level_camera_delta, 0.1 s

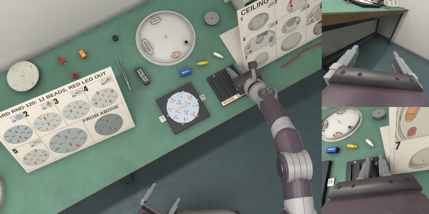R 269 1388 507, -36 62 70, 88 -1 47, 22. L 10 1480 51, 50 26 83, 86 -2 -51, 94. Base. Camera 2218, 0 97 25, 100 0 0

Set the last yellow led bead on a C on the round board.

R500500500500500500486 L500500500 B500500500
